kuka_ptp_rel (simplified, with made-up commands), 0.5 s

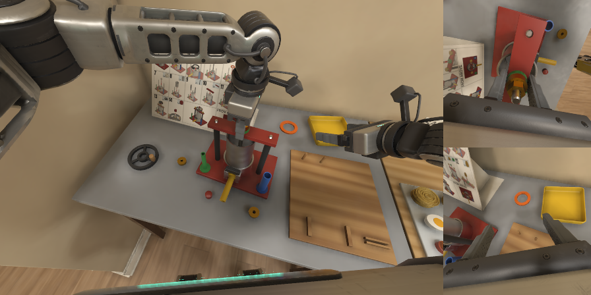R joints 65 98 -92 133 32 -29 55, 402 -331 176, 73 18 -66, 24 -97 0, 90. L joints 94 0 -97 82 -85 83 -34, 412 -79 199, 1 0 -100, -90 43 -1, 36. Torso joints 465. Base. Head -4 54. Camera 114 -5 529, 59 -4 -81, -7 -100 0

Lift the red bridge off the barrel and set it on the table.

L: PTP_REL {A1 5.22, A2 0.17, A3 4.58, A4 -0.85, A5 4.50, A6 5.43, A7 -0.77}
L: GRIP(25.2)
